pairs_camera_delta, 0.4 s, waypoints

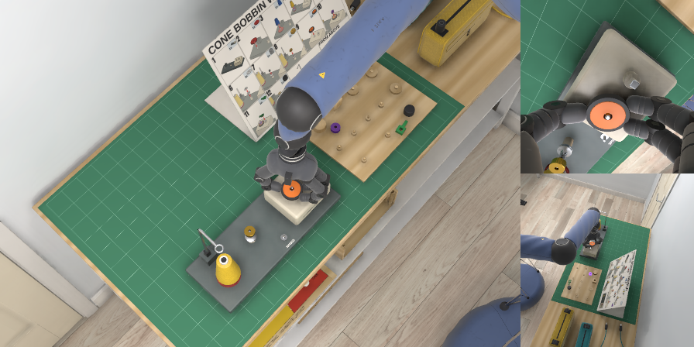R 74 42 1573, 3 49 87, 98 17 -13, 43, tips 0 -34 158, 15 32 159, -15 31 159. Base. Camera 2366, -6 -43 -90

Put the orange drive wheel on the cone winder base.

position x=+0 y=+2 z=+4 rotation rx=-0.1 ry=-0.1 rz=+0.1 grip=-15 thumb thumb_x=+0 thumb_y=+4 thumb_z=-1 index index_x=+0 index_y=-4 index_z=+0 middle middle_x=+0 middle_y=-4 middle_z=-1 | base forward=+0 left=+0 turn_left=+0.0
